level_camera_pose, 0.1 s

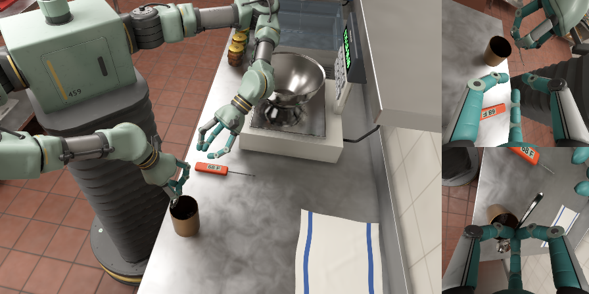R -115 732 490, 40 91 11, 86 -33 -38, 2, tips 0 -10 132, 7 5 131, -7 4 131. L -45 694 592, -62 62 -48, -64 -75 -14, 28, tips 0 22 147, 19 -11 147, -19 -11 147. Camera 912, 0 76 65, 100 0 0
R471683373540591511586467462002t500500500i500500500m500500500 L489673398438562452436425486028t500500500i500500500m500500500

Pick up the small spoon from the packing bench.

R467681370546588516588453503000t500503498i497497498m502498498 L475675390436560452436424490028
